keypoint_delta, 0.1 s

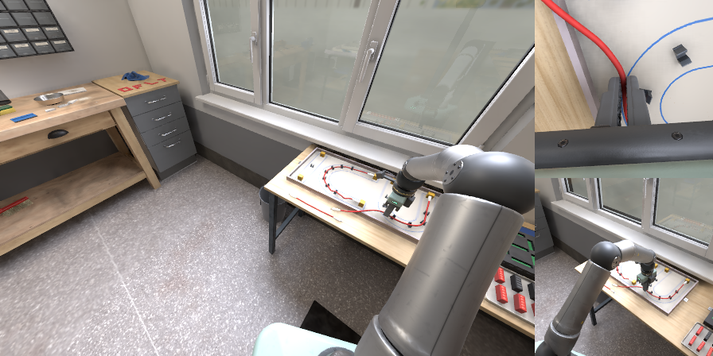R 481 614 472, 0 100 -1, 70 1 72, 6. Base. Camera 657, 0 67 74, 100 0 0

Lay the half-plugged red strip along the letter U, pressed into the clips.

R506500509494500502509500498 B500500500
